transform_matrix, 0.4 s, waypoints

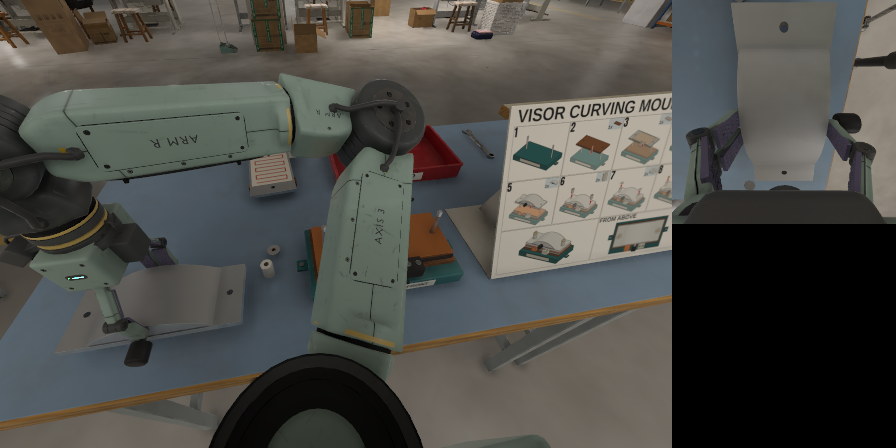R 456 227 930, 0 0 -100, -100 0 0, 100. Base. Head -10 48. Camera 234 -13 1285, 66 -12 -74, -17 -98 0
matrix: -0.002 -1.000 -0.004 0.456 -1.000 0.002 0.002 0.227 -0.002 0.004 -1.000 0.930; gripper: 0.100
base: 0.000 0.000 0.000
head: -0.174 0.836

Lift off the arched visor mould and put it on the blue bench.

matrix: -0.002 -1.000 -0.006 0.456 -1.000 0.002 0.003 0.228 -0.003 0.006 -1.000 0.894; gripper: 0.088
